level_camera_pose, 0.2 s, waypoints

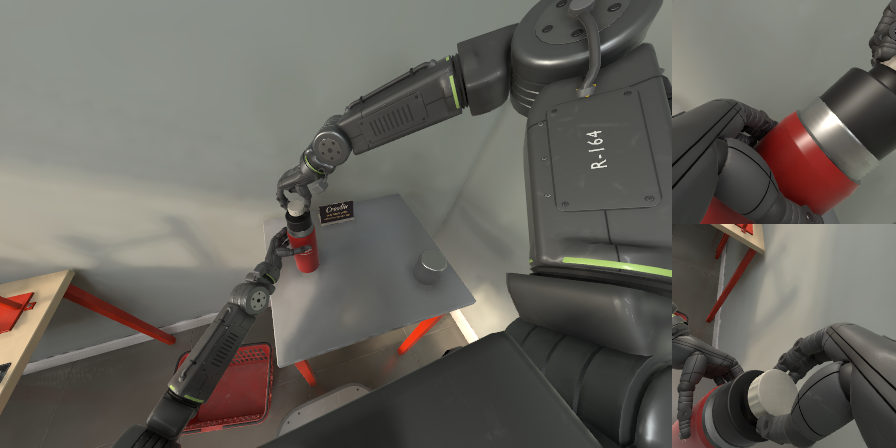R -96 378 389, 1 100 0, -96 1 28, 32, tips 11 16 104, 20 62 105, 5 60 105, -8 34 52, -17 33 47. L -98 496 386, 87 0 50, 50 0 -87, 69, tips 13 1 105, 18 -80 106, 4 -81 105, -10 -81 103, -23 -79 90. Base. Camera 642, 0 75 66, 100 0 0
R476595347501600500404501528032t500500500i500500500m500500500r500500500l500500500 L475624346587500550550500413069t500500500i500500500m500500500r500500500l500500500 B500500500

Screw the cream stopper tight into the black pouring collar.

R476595347501600499411501546017t504527492i498486497m500487496r500500498l500500499 L475624347587500550550500413054t500470498i499515501m499508500r500506501l500502501
